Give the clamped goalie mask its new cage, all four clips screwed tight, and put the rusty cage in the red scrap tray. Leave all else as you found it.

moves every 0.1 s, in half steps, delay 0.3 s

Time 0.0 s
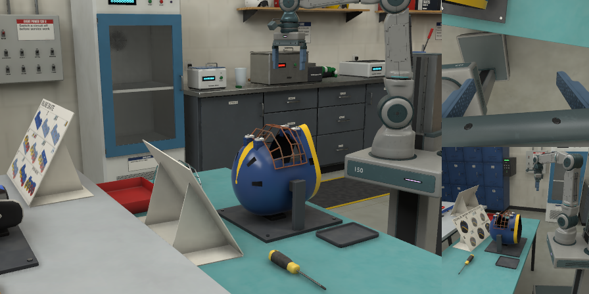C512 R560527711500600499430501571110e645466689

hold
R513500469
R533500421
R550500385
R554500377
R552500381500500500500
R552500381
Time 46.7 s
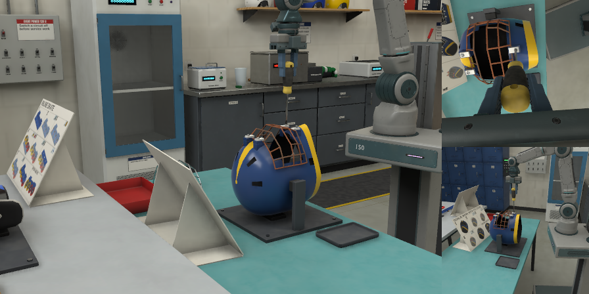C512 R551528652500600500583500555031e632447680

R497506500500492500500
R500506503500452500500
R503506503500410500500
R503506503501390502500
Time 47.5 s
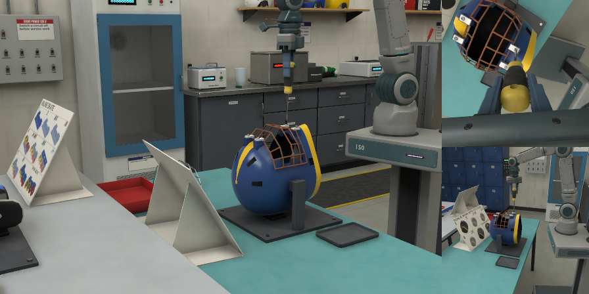C512 R552528652501600500522500598031e633447681

R498506504501384502500
R497506503503384500500
R495506504502382499500
R495506504500382500500
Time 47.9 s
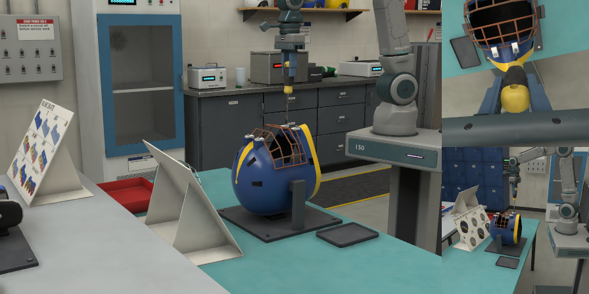C512 R552528653500600500442500581031e633447682

R495506504500384500500
R496506501500384500500
R494506499502384499500
R493506498502384499500
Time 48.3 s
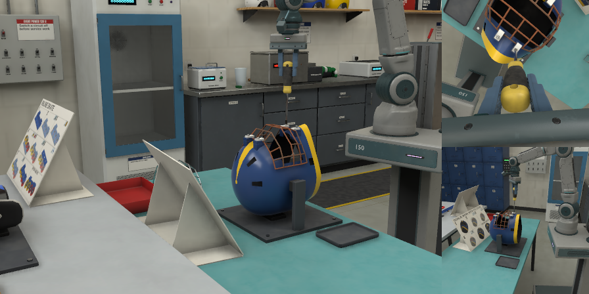C512 R551528654500600500400500510031e632447683

R496506498502384499500
R496506498500384500500
R497506497500384500500
R496506495502384499500
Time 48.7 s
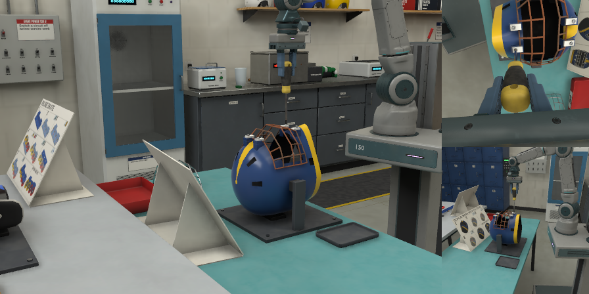C512 R550528654500600500434500425031e631448683

R496506495502390499500
R499498498502430499500
R500490500500482500500
R503488503500542500500
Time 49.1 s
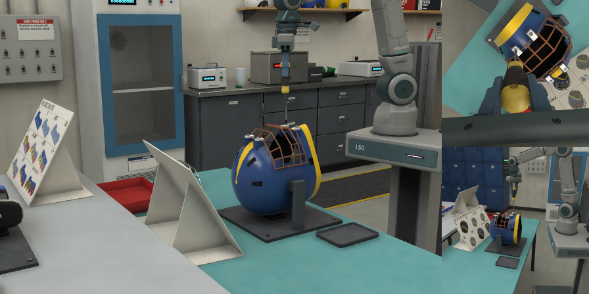C512 R549528653500600500507500400031e630448683

R503492503500588500500
R503498503498612501500
R503500503498616501500
R505500503500616500500
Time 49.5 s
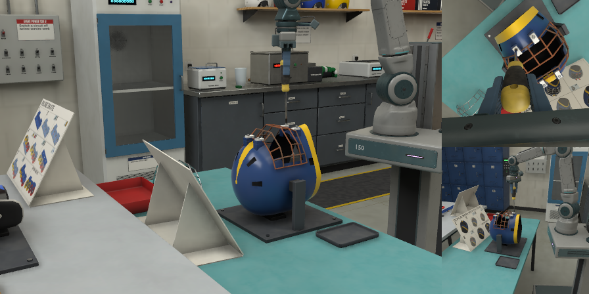C512 R550527654500600500478500402031e631448683

R506500501500616500500
R506500501500616500500
R506500501500616500500
R506500501500616500500
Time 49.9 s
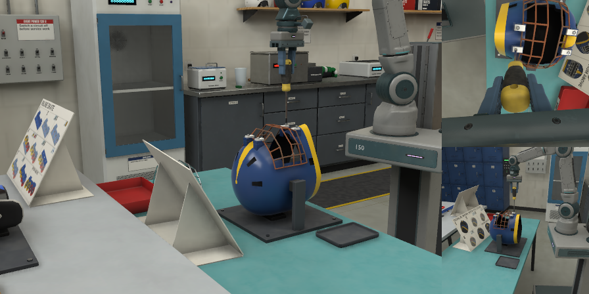C512 R551527654500600500412500452031e632447683

R505500496498616501500
R505500496498616501500
R503498495498616501500
R502498496500618500500
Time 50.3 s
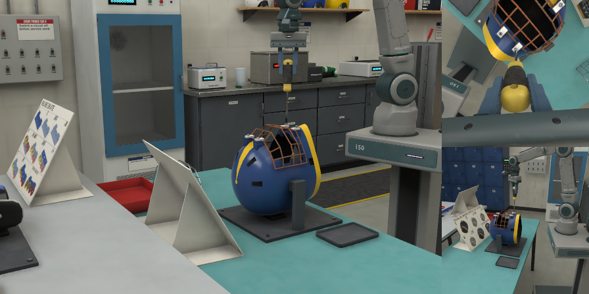C512 R552527654500600500406500535031e633447682

R499498496500616500500
R499500496498616501500
R499500496498616501500
R499500496498616501500
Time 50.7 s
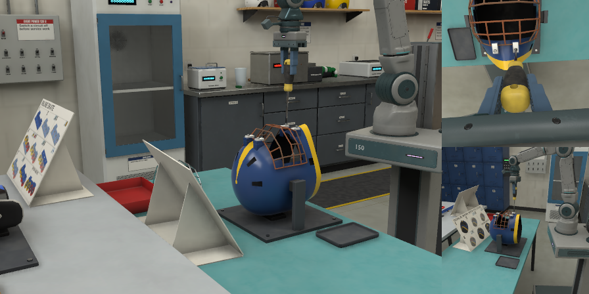C512 R552526653500600500475500597031e633447682

R496500495500616500500
R496500495500618500500
R496500498498618501500
R496500498498616501500
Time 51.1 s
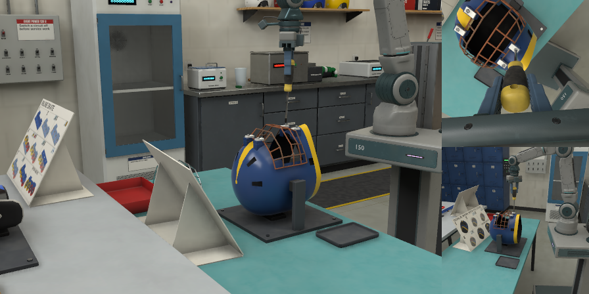C512 R551527652500600500557500582031e633447681

R494498499498608501500
R496500498498568501500
R498500501500526500500
hold
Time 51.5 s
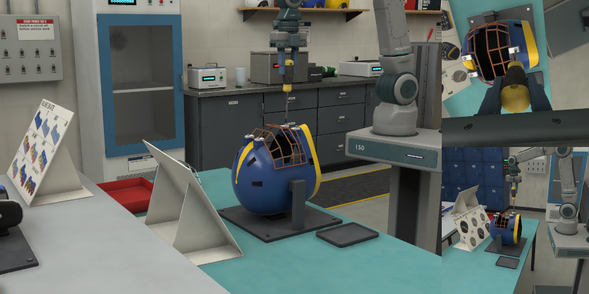C512 R551527651500600500597500523031e632448680

hold
R502500499500500500500
R503502500
R503510500
R503514500500492500500
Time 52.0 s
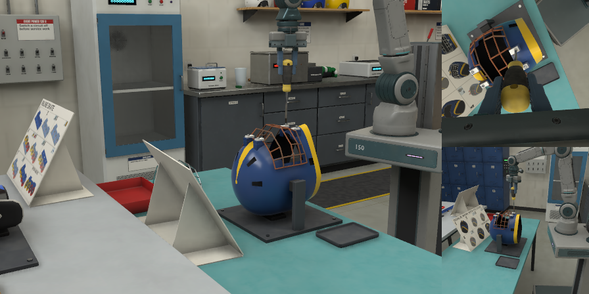C512 R551527652500600500599500512031e632448680

R503510500500452500500
R506506501502410499500
R505506503502388499500
R505506503502384499500
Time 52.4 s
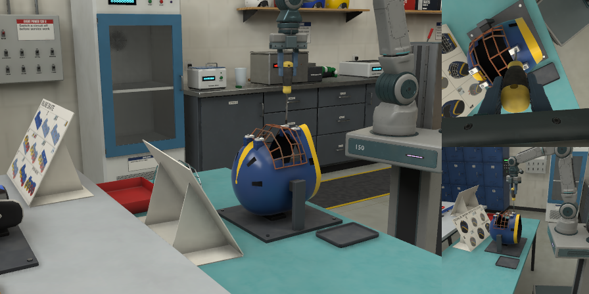C512 R551528652499600500598501518031e633447680

R504506505502384499500
R504506505503382497500
R502506506503382497500
R501506507503382497500e496500508
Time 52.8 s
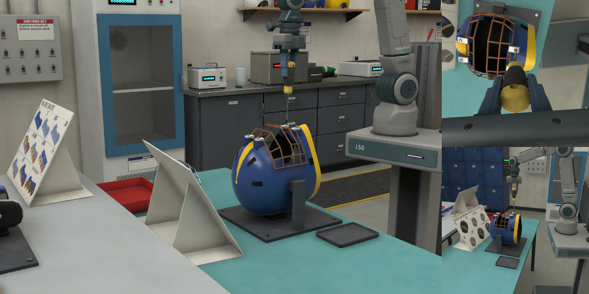C512 R552528652499600499556501583031e634447681

R501506507502382499500
R499506508502382499500
R498506507504382499500
R497506505504384499500
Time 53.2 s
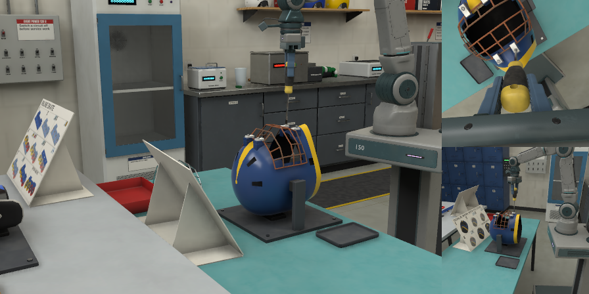C512 R552528653500600500474500596031e634447682

R494506505503384497500
R494506505502382499500
R494506502503382500500
R496506501503382500500
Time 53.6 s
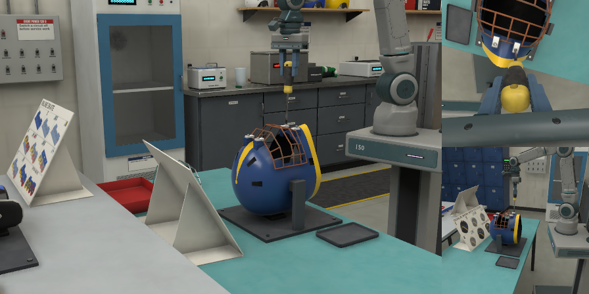C512 R552528654500600500410500544031e633447683

R494506499503382500500
R494506499502382499500
R493506498502384499500
R495506497502384499500
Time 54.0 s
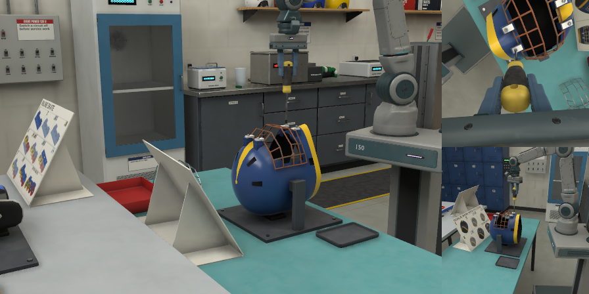C512 R551528654499600500413499451031e632447683

R496506495503382500500
R499504496502390499500
R499496498502430499500
R500490500500480500500
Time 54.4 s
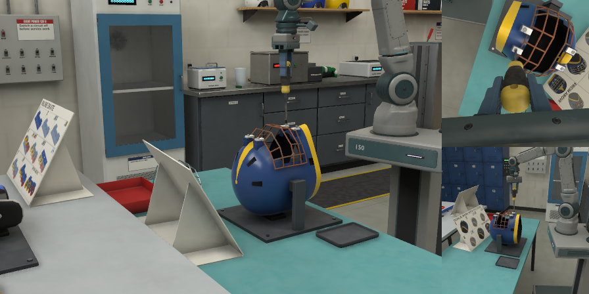C512 R550528654500600500479500402031e631448683

R503488503500542500500
R502492506500590500500
R501498504500612500500
R503500503498616501500
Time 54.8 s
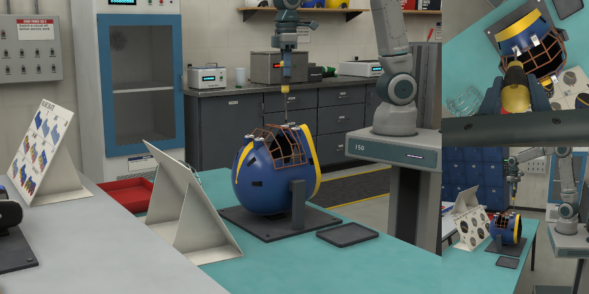C512 R550527653500600500505500400031e631448683

R505500503500616503500
R507500505500616500500
R507500502500616500500
R506500501500616500500
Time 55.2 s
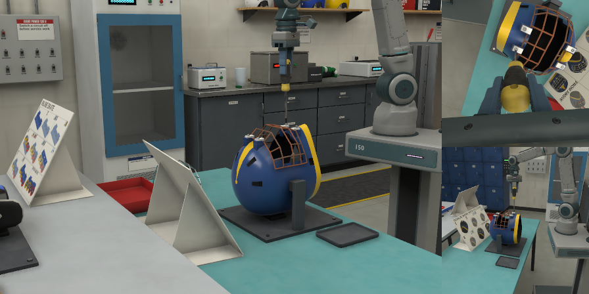C512 R550526654500600500431500428031e632447683

R506498498498616501500
R506498498498616501500
R505500496498616501500
R503500495500616500500
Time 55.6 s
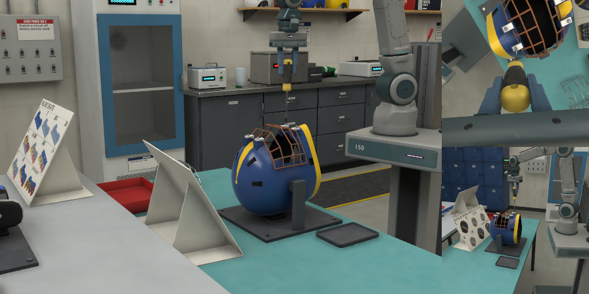C512 R551526655500600501400500505031e633447682

R502500496500616500500
R502500496498616501500
R502500496498616501500
R501498494498616501500
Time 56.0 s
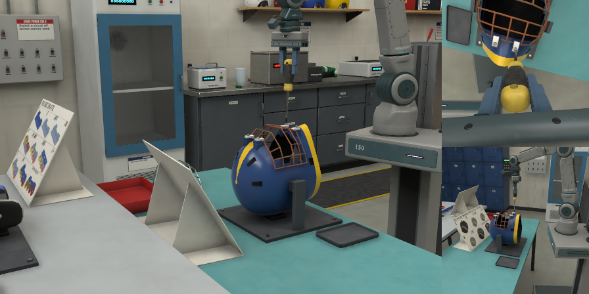C512 R552526654500600501447500585031e634447682

R498498494498618501500
R495500494498618501500
R496500495498616501500
R495500497498616501500
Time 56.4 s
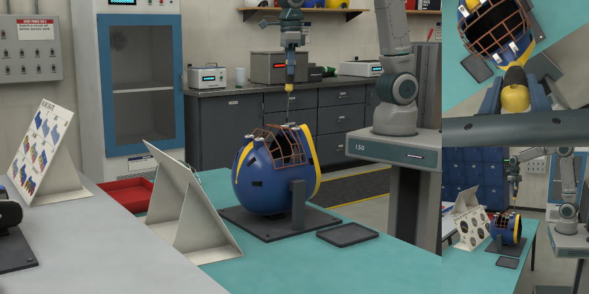C512 R552526653500600500519500598031e634447681

R496500498498616501500
R494500499497608500500
R496500498499568498500
R498498501500526500500
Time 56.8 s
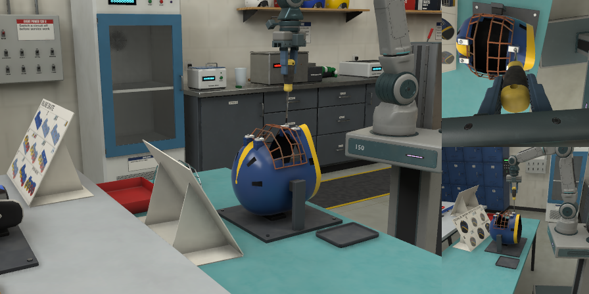C512 R551526652500600500587500550031e633447681

R500498500
hold
R500500500500500500500
R499502498e495500507
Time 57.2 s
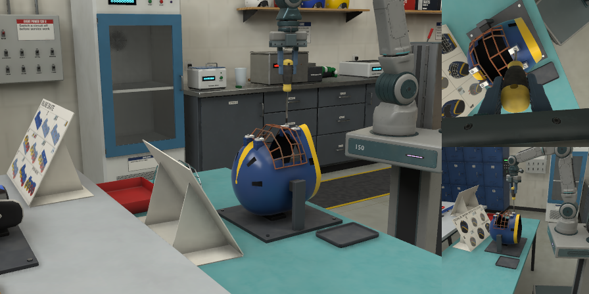C512 R551526652500600500599500511031e633447680

R499504498
R498510501
R500516500500492500500
R503512500502454499500
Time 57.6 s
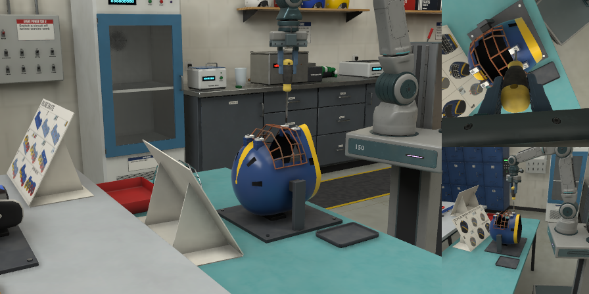C512 R551527652500600499599500511031e632447681

R504506502502410499500
R505506503502388499500
R504506505502382499500
R504506505502382499500
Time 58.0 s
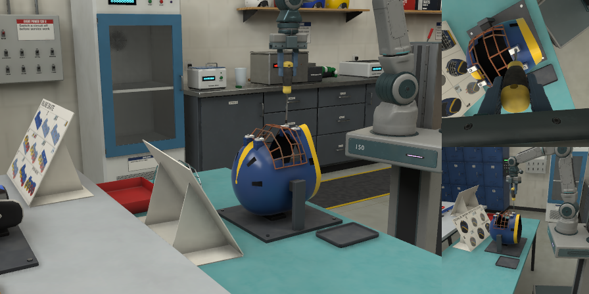C512 R551528651500600500591500542031e632447681

R502506506502382499500
R502506506502382499500
R501506507502382499500
R498506507503382500500
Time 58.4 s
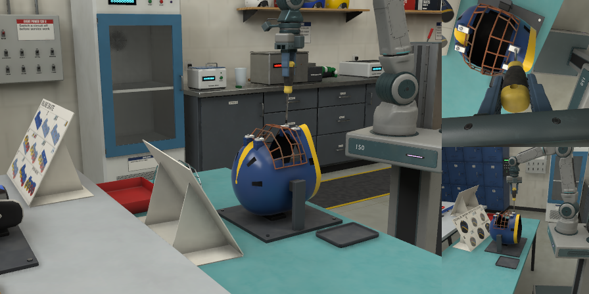C512 R552528652500600499538500593031e633447682

R498506507503382500500
R497506505503382500500
R495506507503382500500
R494506505503382500500
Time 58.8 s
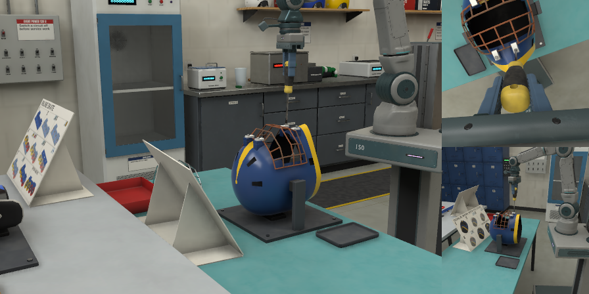C512 R552528653500600500445500584031e633447682

R493506504503382500500
R493506504503384500500
R493506501501384502500
R493506501501382502500
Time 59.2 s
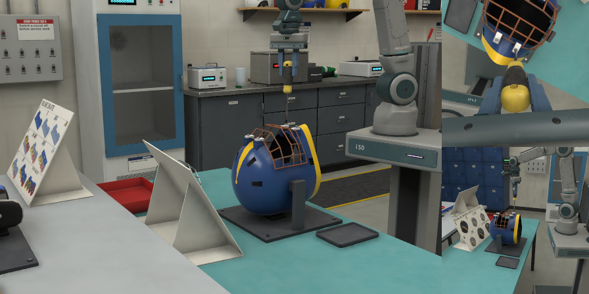C512 R551528654500600500401500513031e632447683

R493506498503382500500
R492506496502382499500
R495506497500382500500e492502509
R496506495500382500500
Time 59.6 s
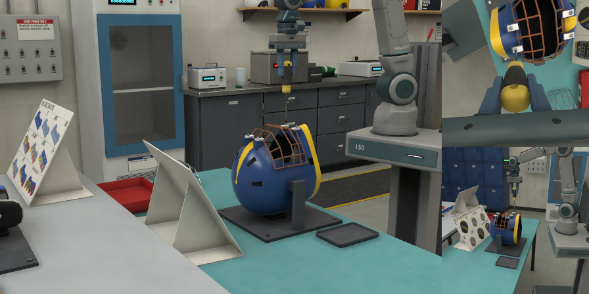C512 R550528654500600500418500442031e631448683

R497504497500390500500
R497498497501430502500
R499490498500480500500
R500488503500542503500
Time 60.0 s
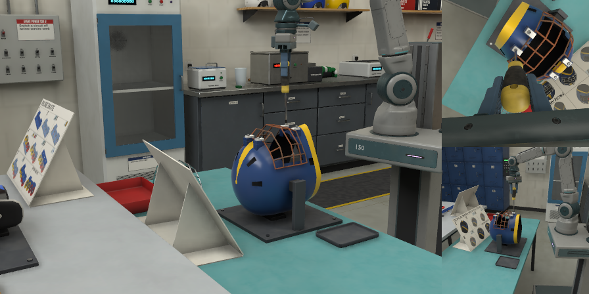C512 R549528653500600500499500400031e630448684

R501492504500590503500
R504498505498612501500
R504500505500616500500
R504500505500616500500
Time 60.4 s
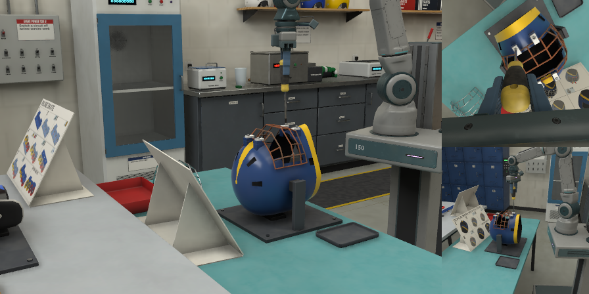C512 R549526654499600500487500401031e631448684

R505498503498616501500
R507498502498616501500
R507500502500616500500
R504502499500616500500
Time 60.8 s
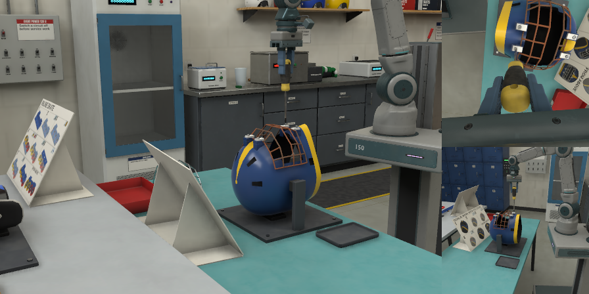C512 R550526654500600501417500444031e632447683

R506500498498616501500
R506498498498616501500
R505498496498616501500
R502500493497616500500
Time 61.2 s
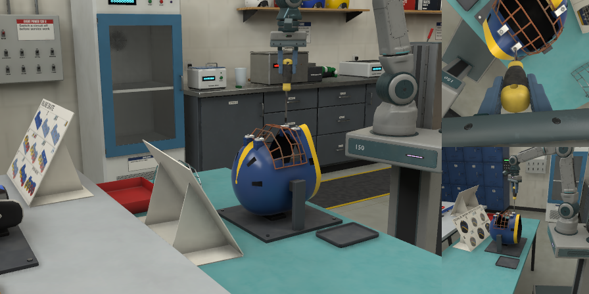C512 R551526654500600501403500526031e633447683

R502500493497616500500
R502500496500616500500
R499498496500616500500
R498500494498618501500
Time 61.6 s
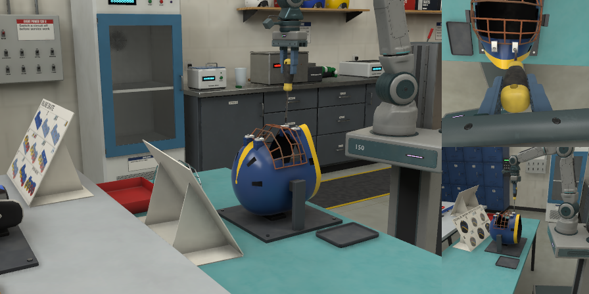C512 R552526653500600500466500594031e634447682

R498500494498618501500
R497500497498616501500
R495500497500616500500
R493500498500616500500
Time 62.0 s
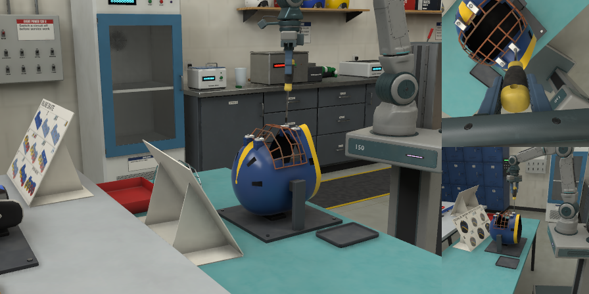C512 R552526652500600500549500587031e633447682

R496502498498608501500
R497508500498570501500
R500514500
R500512500500504500500
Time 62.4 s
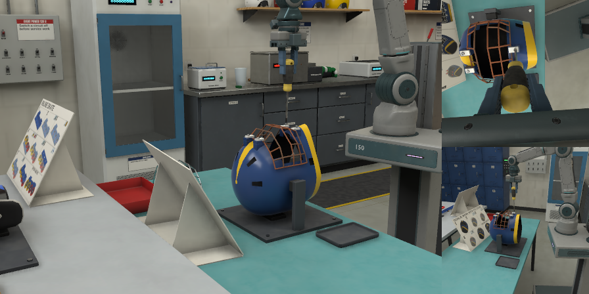C512 R551526652500600500595500531031e632447681

hold
hold
hold
R501506502502454499500
